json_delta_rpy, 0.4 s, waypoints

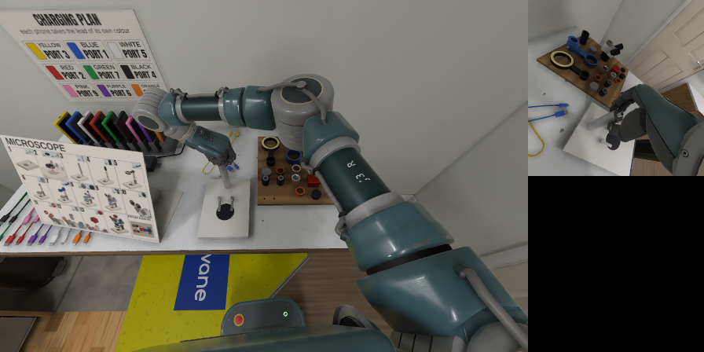R 521 80 174, 1 0 -100, -8 -100 0, 17, tips 14 30 124, 23 63 125, 6 61 124, -10 43 56, -22 42 51. Base. Head -6 55. Camera 119 -13 639, 58 -6 -81, -10 -99 0

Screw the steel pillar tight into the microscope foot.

{"arm": {"position": {"x": 0.4, "y": -2.3, "z": 0.6}, "rotation": {"roll": -0.2, "pitch": 0.5, "yaw": 20.6}, "grip": 0.20, "thumb": {"thumb_x": 0.2, "thumb_y": -2.0, "thumb_z": 0.1}, "index": {"index_x": 0.0, "index_y": 1.1, "index_z": 0.1}, "middle": {"middle_x": 0.0, "middle_y": 1.0, "middle_z": 0.0}, "ring": {"ring_x": -0.2, "ring_y": -0.6, "ring_z": -0.1}, "little": {"little_x": 0.5, "little_y": -0.4, "little_z": 0.3}}}
